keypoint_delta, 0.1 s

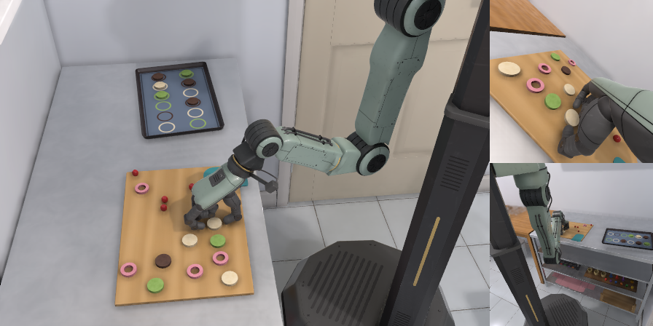R -74 988 877, -2 100 -1, -95 -3 -30, 27, tips 22 24 129, 22 88 130, 8 53 89, -14 49 80. Base. Camera 1796, 0 67 75, 100 0 0

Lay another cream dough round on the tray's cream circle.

R500501500494500498507500502t500505500i500495500m500500500r500500500 B500500500
